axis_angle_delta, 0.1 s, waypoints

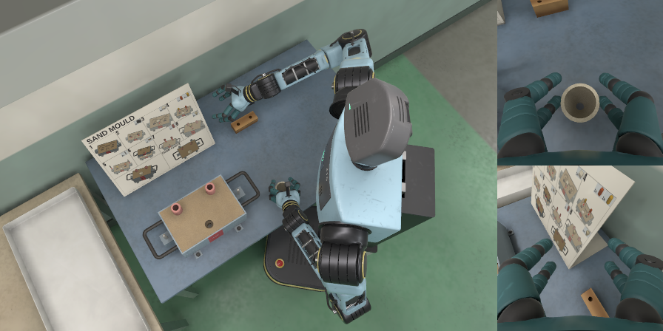R 478 -296 1082, 78 14 -61, 18 -98 0, 72, tips 19 -44 131, 19 44 131, -19 44 131, -19 -44 131. L 206 -89 921, 24 -74 -63, -95 -31 0, 48, tips 19 32 131, 19 -32 131, -19 -34 131, -19 34 131. Base. Camera 267 363 2324, 5 -34 -94, -99 -15 0

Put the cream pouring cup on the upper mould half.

right position: 0.0 0.0 0.1; rotation: 0.47 -0.01 0.88 0.6; gripper: 7.2; thumb: 0.0 0.0 0.0; index: 0.0 0.0 0.0; middle: 0.0 -0.1 0.0; ring: 0.0 0.0 0.0
left position: 0.4 0.2 4.6; rotation: 0.04 -0.09 1.00 0.1; gripper: 4.8; thumb: 0.0 0.0 0.0; index: 0.0 0.0 0.0; middle: 0.0 0.7 -0.1; ring: 0.0 -0.7 -0.1
base: 0.0 0.0 0.0
